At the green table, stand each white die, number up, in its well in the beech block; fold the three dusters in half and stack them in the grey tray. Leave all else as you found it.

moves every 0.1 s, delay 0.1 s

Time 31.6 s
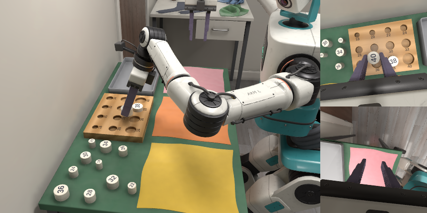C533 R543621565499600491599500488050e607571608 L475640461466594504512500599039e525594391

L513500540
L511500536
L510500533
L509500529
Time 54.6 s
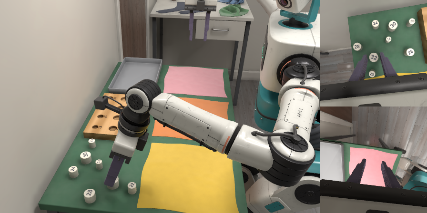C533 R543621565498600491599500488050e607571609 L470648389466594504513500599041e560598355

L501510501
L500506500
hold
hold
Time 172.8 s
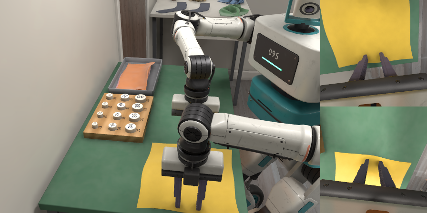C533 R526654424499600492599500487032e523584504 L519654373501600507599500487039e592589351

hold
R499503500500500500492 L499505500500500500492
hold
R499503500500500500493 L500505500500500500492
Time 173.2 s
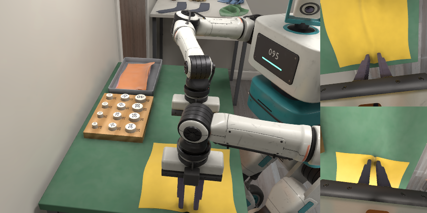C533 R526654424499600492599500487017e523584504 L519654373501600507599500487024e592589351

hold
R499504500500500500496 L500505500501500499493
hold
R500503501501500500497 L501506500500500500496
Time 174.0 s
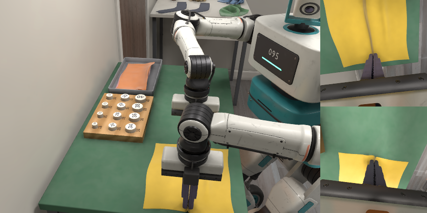C533 R526654423499600491599500486002e523584504 L519654373501600507599500487002e592589351

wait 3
R500504500
L500506499
hold
R500503501
hold
hold
R500501500 L501503499500501499500
R500498500 L500500499
R500492500 L500494499
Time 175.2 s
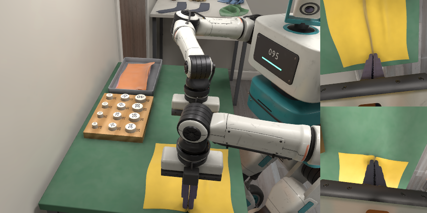C533 R526654424499600492599500486002e523584504 L519654373501600508599500486002e591589351

R500486500 L500487500
R500481501 L500481500
R500478501 L500478500
R500475500 L500475500
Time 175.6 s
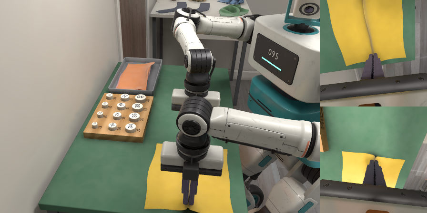C533 R526647424499600492599500487002e523580504 L519648373501600508599500486002e591586351

R500474500 L500473500
R500472500501500500500 L500471500
R500470500 L500470500
R500470500 L500470500500500501500
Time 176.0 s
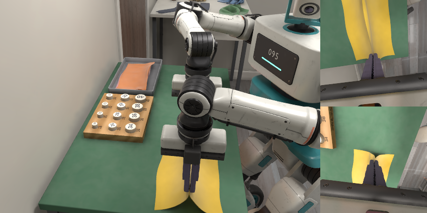C533 R526635424499600492599500487002e526574503 L519635373501600508599500486002e590581353

R500470500500500502500 L500471500500500502500
R500472500501500504500 L500472500500501504500
R500473500501500505500 L500473500501501505500
R500475500501499506500 L500474500501500506500
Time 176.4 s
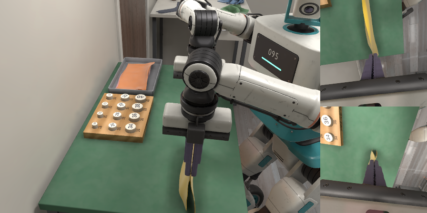C533 R526622424495600493599504487002e529567502 L519622373497600508599504486002e592576353

R500477500501500507500 L500477500501500506500
R500480500501500507500 L500481500501500506500e510492497
R500484500501500506500 L499484500501500506500
R500489500501500504500 L499489500500500504500
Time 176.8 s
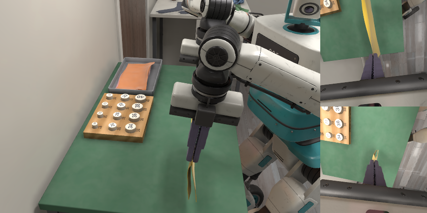C533 R526612424485599494598514487002e533561501 L519613373488599510598513486002e596573352

R500493500500500503500 L500494500500500503500
R499497500 L500497500
hold
hold
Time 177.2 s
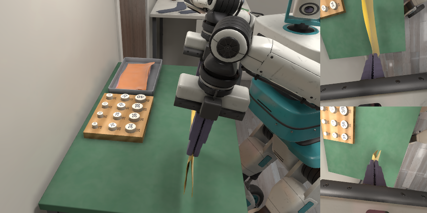C533 R526610424482598494598517487002e534560501 L519610373484598510598517486002e597573351

hold
hold
B500500497
B500500488
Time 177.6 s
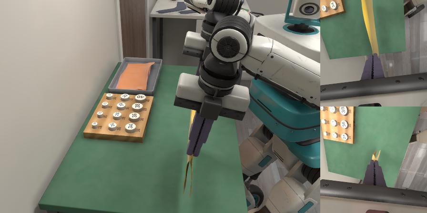C533 R526610424482598494598517487002e534560501 L519610373484598510598517486002e597573352

B500500475
L499500501 B500500461
B500500450
R499500501 L499500501 B500500441
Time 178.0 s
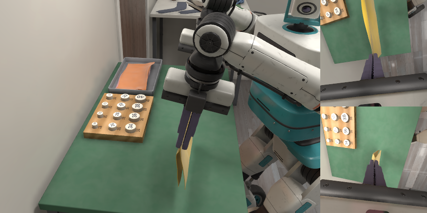C533 R521610433481598496596517478002e537560511 L510610383485598511596517477002e583573355

R500500501 B500500434
R500500501 B500500429
B500500426
L500499501 B500500427
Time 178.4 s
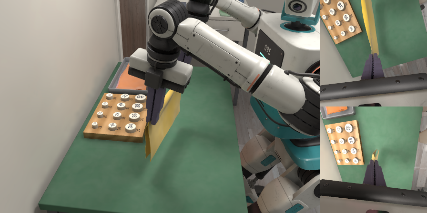C533 R514610455481598500590517459002e546560529 L492610409488598514589517458002e557573367

B500500430
R501500500501501500500 L500500500 B500500435
B500500442
L500500499 B500500452
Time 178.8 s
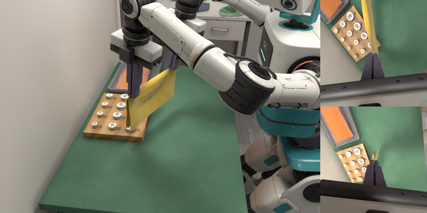C533 R512610479482598504579517441002e558560543 L481610438491598516578517440002e537573383

R500500500500500500500 B500500463
R500500499 L500500499 B500500476
L500500498 B500500489
R500500498
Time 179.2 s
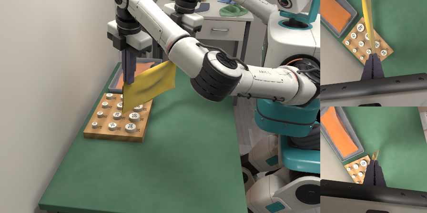C533 R512610490482598506572517433002e563560549 L478610453493598517572517433002e529573390

hold
hold
hold
hold
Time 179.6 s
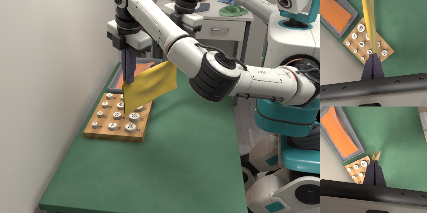C533 R512610490482598506572517433002e563560548 L478610452493598517572517433002e529573390

hold
hold
hold
hold
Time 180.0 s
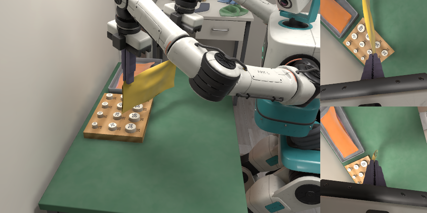C533 R512610490482598506572517433002e563560548 L478610452493598517572517433002e529573390

hold
hold
hold
hold
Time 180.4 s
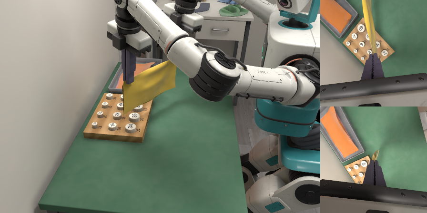C533 R512610490482598506572517433002e563560548 L478610452493598517572517433002e529573390

hold
hold
hold
hold
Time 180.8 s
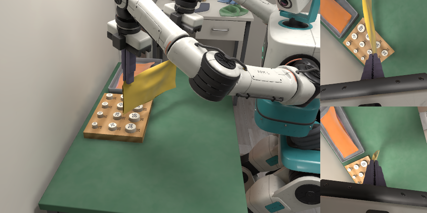C533 R512610490482598506572517433002e563560548 L478610452493598517572517433002e529573390

hold
hold
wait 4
R499501502 L500499501
R498501504500499501500 L499499503501499500500
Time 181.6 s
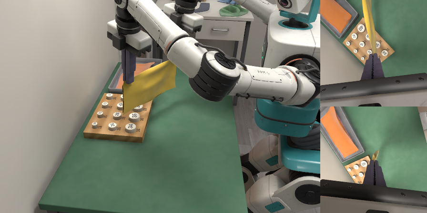C533 R512610490482598506572517433002e563560548 L478610452493598517572517433002e529573390

R496501509500498501500 L498499507501498501500
R494500513501498501500 L498500510501497501500
R492500516501497501500 L497500512501496502500
R491500519502496502500 L497500514502496502500
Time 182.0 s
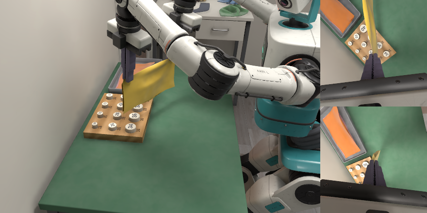C533 R510610494480598506574519436002e563560552 L477610456491598518574519436002e529573392

R490501523502495502500 L496500517502495502500
R488500526502495503500 L496501519502495503500
R486500529502494503500 L495501522502494503500
R486500530502493503500 L495500523502493503500
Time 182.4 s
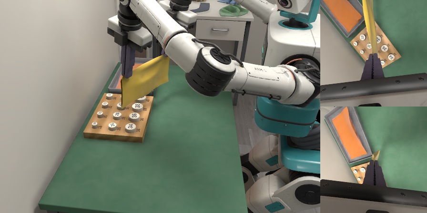C533 R505610505476597507578524442002e565562560 L475610464486597520578523442002e527572396

R484501532503493503500 L495500525502493504500
R484501533503493503500 L495501526503493504500
R483500533502493504500 L494501527503493504500
R482500534502492505500 L494500528502492504500
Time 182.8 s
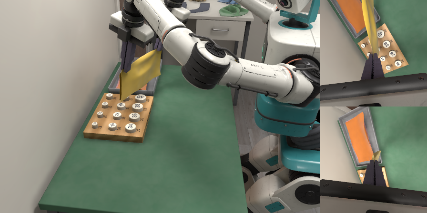C533 R498610519471595508583529452002e567564569 L473610475479595521583529452002e525571402

R482500535502492504500 L495500529502492504500
R482500536502492504500 L494500529502492505500
R482500535502492505500 L494501528503492505500
R482501534502492505500 L495500528502492505500
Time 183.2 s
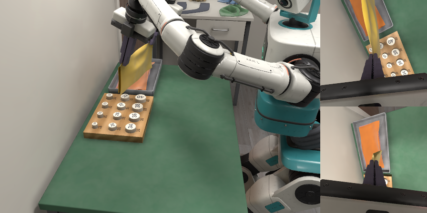C533 R490610534464593506586536463002e570567578 L470610488470593521586536463002e524570411

R482501533502493504500 L495500528502492504500
R482500532502493504500 L495500528502493504500e500493524
R483500531502493504500 L495501527501493504500
R485500529501493504500 L496500525501493505500
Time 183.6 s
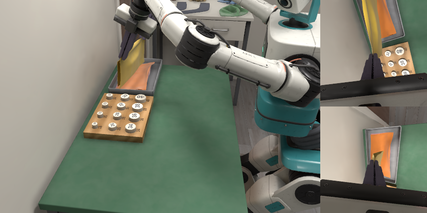C533 R482611549458591504587542474002e573571584 L468611500462591519587542474002e523567422

R486500527501494504500 L496500524501494504500
R486500524501494504500 L497500522501494504500
R487500521501495504500 L497500519501495503500
R489500519501496503500 L497499517501496503500
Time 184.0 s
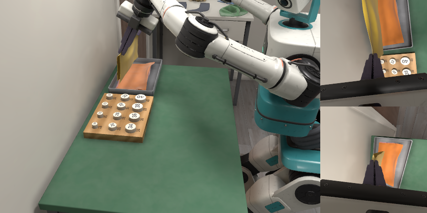C533 R476611560453588501587547483002e574574588 L466611510456588516587547483002e524566432

R491500516501496502500 L497500514501496503500
R493500513500497502500 L498500512500497502500
R495500509500498502500 L499500508500498501500
R497500505 L499500505
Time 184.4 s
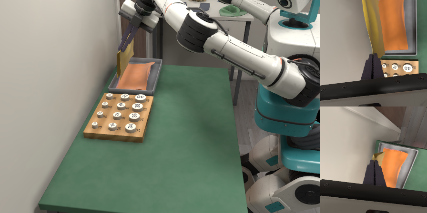C533 R472611567450586499586550488002e574576589 L465611516452587514586549488002e525566439

hold
L500500500
hold
hold
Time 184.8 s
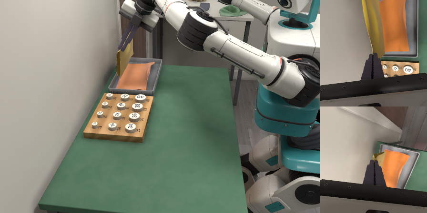C533 R472611568449586498586550489002e574576589 L465611517452587514586550488002e525566439

L500500500500499500500
hold
hold
R498502500500499500500 L498502500
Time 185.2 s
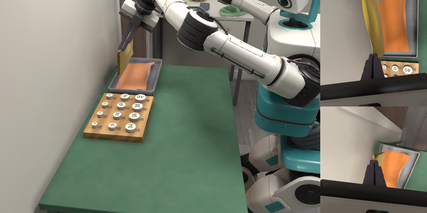C533 R472611568449586499586550489002e574576589 L465611517452587514586550489002e525566439

R496504501 L495504500500499501500
R494506501 L494506500
R494506500 L494506501
R495507500 L495507501
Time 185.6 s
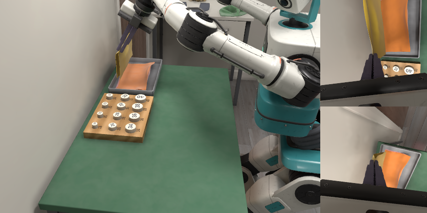C533 R470613568450586498586550489002e573577588 L463613517451586513586550490002e525568440

R496507501 L495507500
R496508501 L495508500
R496509501 L496509500
R496510501 L496510501
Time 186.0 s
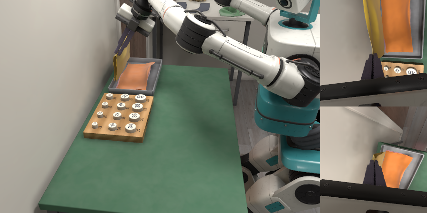C533 R468616568450586498586550489002e572578587 L461616517451586513586550490002e524570441

R496510501 L497510501
R498510500 L499510500
R501510499 L501510499
R504510500500500501500 L504510499501500501500
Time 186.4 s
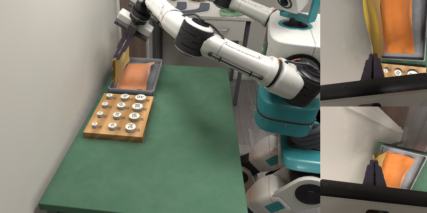C533 R467621568450586498586550489002e572581588 L460621518451586513586550490002e523572440

R507510500500500502500 L507510499
R509509499 L508509499500500502500
R509508499501500502500 L509508499500500502500
R510508499501500503500 L509508499500500503500
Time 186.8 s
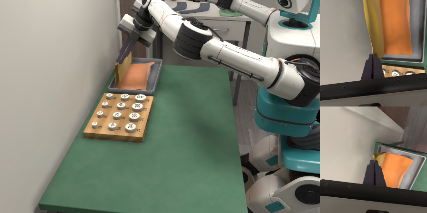C533 R470625568447585498585552489002e576583593 L463625517449585514584553490002e522572437

R511508499500499503500 L510507498500500503500
R510508499500499503500 L511508499500500503500
R509508499500500503500 L510508498501500503500
R510509499500500502500 L509509498501500503500
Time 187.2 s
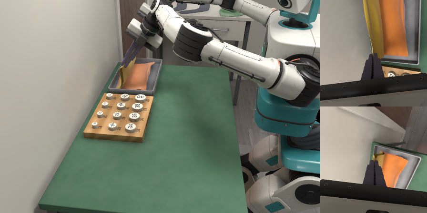C533 R474628567443582499582557490002e581585598 L468628517445582514582557490002e522572433

R510508499500500503500e511501509 L509509499500500502500
R509509499501500503500 L510509499500500502500
R509508499501500503500 L510508499500500503500
R509509498500500503500 L508508498500500503500
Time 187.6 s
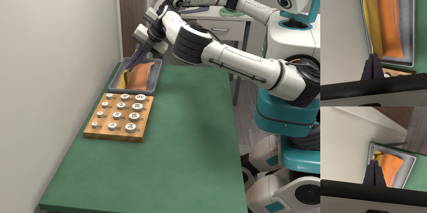C533 R478632567440580500579560491002e586586602 L472632516441580515579560490002e522573432

R509509499500500503500 L508509499500500503500
R509509499500500503500 L509509499501500503500
R508508499 L509509499501500503500e500498500
R508508499501500502500 L508508499500500503500
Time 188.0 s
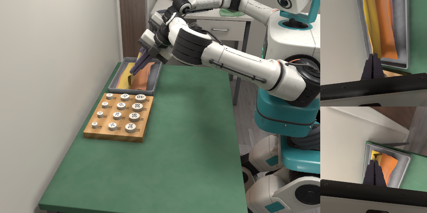C533 R482636566436577500576564490002e590588605 L476636516438577516576564491002e521573431

R508508499501500503500 L508508499
R508509500 L508509499500500502500
R508508499500500502500 L507508499
R507507499500500502500 L507508499500499502500
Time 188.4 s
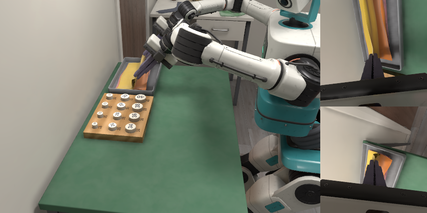C533 R486640566433575500574566491002e594590608 L479640515435574516574567491002e521573431

R507507499500500502500 L507507499500500502500
R507508499500500502500 L507507499500500502500
R506507499500500502500 L506507499500500502500
R505506499 L506507499500500502500
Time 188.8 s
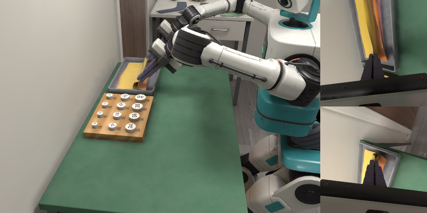C533 R489643565431572500572569491002e597593609 L482643515433572516572569491002e521574432

R505506499500500501500 L505506499
R505506500501500502500 L505506499500500501500
R505506500 L504505500500500501500
L503503500
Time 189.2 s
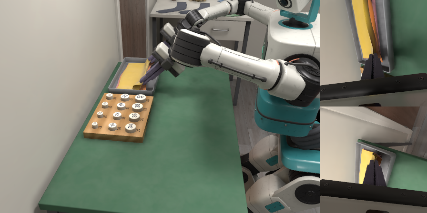C533 R491646565429571501571570491002e598594610 L485646515431571516571570491002e521575433

R501501500
hold
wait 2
R501500500 L500500500
L501500500
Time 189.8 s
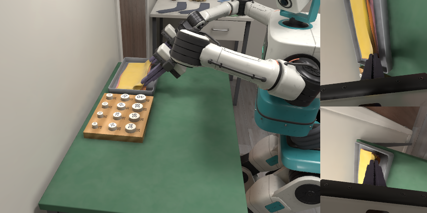C533 R492646565430571501571570491002e599594610 L485646515431571516570570491002e521575433

R502500500 L503500499500500501500
R504500500 L504500499
R504500500 L503500500
R502500500 L502500500
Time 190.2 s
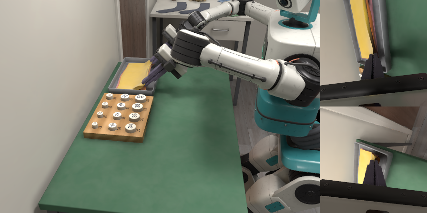C533 R493646565429571501571570491002e600594611 L486646514431570516570571491002e521575433

hold
hold
hold
R500500500500500500515 L500500500500500500515
R500500500500500500512 L500500500500500500512
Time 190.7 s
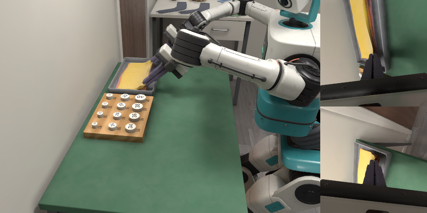C533 R493646565430571501571570491002e600594611 L487646514431570516570571491002e521575433

hold
hold
hold
hold
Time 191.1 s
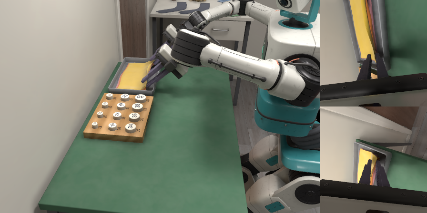C533 R493646565430571501571570491014e600594611 L487646514431570516570571491014e521575433

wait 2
R501499500 L501499500
R503497499 L503497499
R505495499 L505495499
R507493499 L506493499
R508491499 L508491499
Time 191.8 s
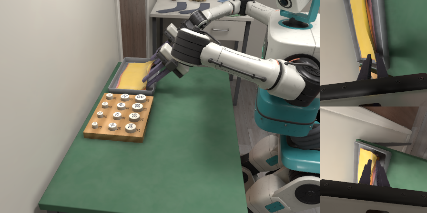C533 R495645565430571501571570491014e601594611 L488645514431570516570571491014e521574433

R509489499 L510490499
R510489499 L510489499
R511489499 L511489499
R510489499 L511489499
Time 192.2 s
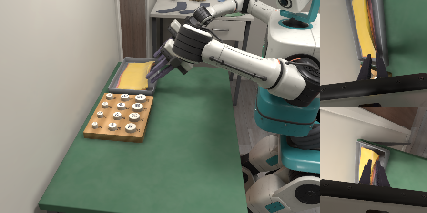C533 R499640564429571501571570491014e604592613 L492640514431570516570571491014e522571433

R509490499 L510489499
R509492498 L508492499
R507492499 L507493499
R505494500 L505494499
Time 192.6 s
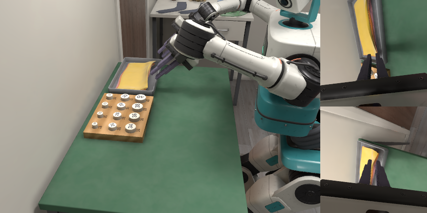C533 R503636563429571501571570491014e607591613 L497636513431570516570571491014e523569433

R504497500 L504496500
hold
hold
hold
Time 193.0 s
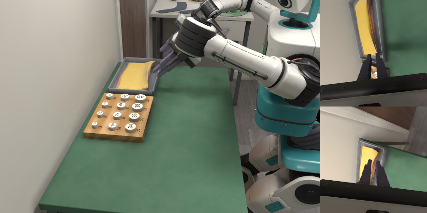C533 R505635564430571501571570491014e608591614 L498634513431570516570571491014e523568433

R500497500500500500540 L500498500500500500540
R500494500500500500540 L500495500500500500540
R502490499500500499540 L502490499500500499540
R504487499499500498540 L504486499500500497540
R508483499499500496540e502488499 L508483499500500496540
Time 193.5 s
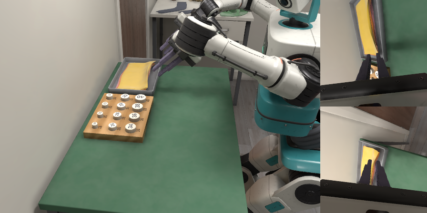C533 R505631563430572501571570491033e608589613 L499631513432571516571570491040e524566431

R511481499500500494540 L512481499499500494540e506488496
R515479498500500493540 L515480498499500492540e506487496
R517478498499500491540 L517478498499500492538
R519479498498500490540 L519479498499500491500
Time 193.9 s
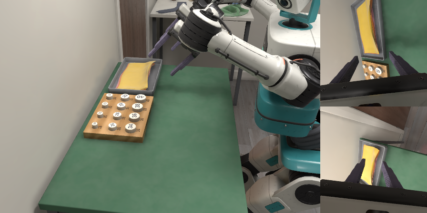C533 R511623563437578500577563491067e608583612 L504623512439578516577563490120e526561430

R520480497498500490540 L520480498499499490500
R520483498499500490532 L520483497498500489500
R520486498499500489500 L520486497498500490500
R519490497499500490500 L519490498499500490500
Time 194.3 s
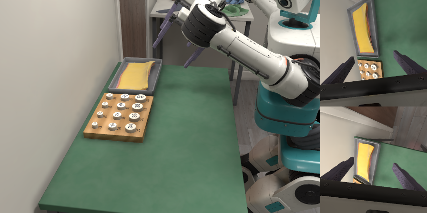C533 R520614562450586498586550489128e607578611 L513614511452587514586550489128e528558429

R518493497499500491500 L518494499499500491500
R516497498499500492500 L515497498499500492500
R513499499499500493500 L513499498499500493500
R509500499500500495500 L509500498499499495500
